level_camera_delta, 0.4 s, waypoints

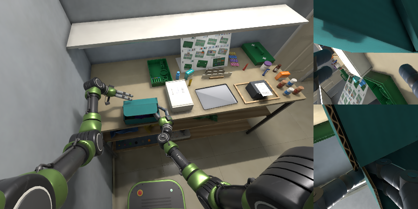R 5 806 493, -45 3 89, -87 -26 -42, 0, tips 0 -9 144, 12 2 144, -12 9 146. L -192 783 557, 82 57 6, -51 68 52, 83, tips 0 51 146, 12 -50 147, -12 -50 147. Base. Head -4 57. Camera 1708, 0 84 54, 100 0 0

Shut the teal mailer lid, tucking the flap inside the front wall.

R501502500499500500500t500499500i500501500m500501500 L509517495501498501501t500500500i500500500m500500500 B500500500 E497500
